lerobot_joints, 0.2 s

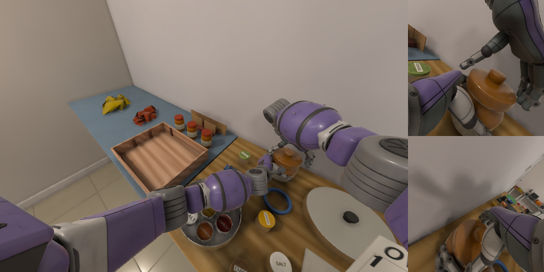R joints 108 6 -98 39 62 -99 125, 639 -167 902, 0 1 -100, -2 -100 -1, 96, tips 16 -23 117, 21 119 116, 4 115 121, -12 115 117. L joints 65 0 -63 63 -21 -34 134, 631 -162 839, 39 -78 -49, -90 -44 -1, 96, tips 16 13 122, 21 -111 121, 4 -109 125, -12 -106 122. Torso joints 437. Base. Head 20 40. Camera 164 29 1330, 72 26 -64, 34 -94 0
{"right_j1.pos": 107.5, "right_j2.pos": 5.8, "right_j3.pos": -98.0, "right_j4.pos": 38.7, "right_j5.pos": 62.2, "right_j6.pos": -99.5, "right_j7.pos": 124.8, "right_grip.pos": 100, "right_thumb_x.pos": 15.6, "right_thumb_y.pos": -23.1, "right_thumb_z.pos": 116.8, "right_index_x.pos": 20.8, "right_index_y.pos": 119.1, "right_index_z.pos": 115.9, "right_middle_x.pos": 4.5, "right_middle_y.pos": 114.8, "right_middle_z.pos": 120.5, "right_ring_x.pos": -12.5, "right_ring_y.pos": 115.2, "right_ring_z.pos": 116.9, "left_j1.pos": 65.1, "left_j2.pos": 0.0, "left_j3.pos": -62.7, "left_j4.pos": 62.9, "left_j5.pos": -20.8, "left_j6.pos": -33.6, "left_j7.pos": 133.5, "left_grip.pos": 100, "left_thumb_x.pos": 15.9, "left_thumb_y.pos": 12.8, "left_thumb_z.pos": 122.4, "left_index_x.pos": 21.4, "left_index_y.pos": -110.6, "left_index_z.pos": 121.2, "left_middle_x.pos": 4.4, "left_middle_y.pos": -108.5, "left_middle_z.pos": 125.1, "left_ring_x.pos": -12.3, "left_ring_y.pos": -105.8, "left_ring_z.pos": 122.0, "t1.pos": 437.0, "forward.pos": 0.0, "left.pos": 0.0, "turn_left.pos": 0.0, "pan.pos": 20.0, "tilt.pos": 40.1}

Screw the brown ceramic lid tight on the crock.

{"right_j1.pos": 107.6, "right_j2.pos": 5.8, "right_j3.pos": -98.0, "right_j4.pos": 38.6, "right_j5.pos": 62.2, "right_j6.pos": -99.4, "right_j7.pos": 124.8, "right_grip.pos": 100, "right_thumb_x.pos": 14.2, "right_thumb_y.pos": -21.4, "right_thumb_z.pos": 117.4, "right_index_x.pos": 20.8, "right_index_y.pos": 115.1, "right_index_z.pos": 118.9, "right_middle_x.pos": 4.5, "right_middle_y.pos": 115.2, "right_middle_z.pos": 120.3, "right_ring_x.pos": -12.4, "right_ring_y.pos": 115.3, "right_ring_z.pos": 116.6, "left_j1.pos": 65.2, "left_j2.pos": 0.0, "left_j3.pos": -62.7, "left_j4.pos": 62.9, "left_j5.pos": -20.0, "left_j6.pos": -33.6, "left_j7.pos": 133.4, "left_grip.pos": 96, "left_thumb_x.pos": 14.3, "left_thumb_y.pos": -19.2, "left_thumb_z.pos": 124.3, "left_index_x.pos": 19.7, "left_index_y.pos": -75.4, "left_index_z.pos": 127.2, "left_middle_x.pos": 5.5, "left_middle_y.pos": -83.4, "left_middle_z.pos": 126.8, "left_ring_x.pos": -11.7, "left_ring_y.pos": -95.0, "left_ring_z.pos": 124.0, "t1.pos": 437.1, "forward.pos": -0.1, "left.pos": -0.1, "turn_left.pos": 0.0, "pan.pos": 20.0, "tilt.pos": 40.1}
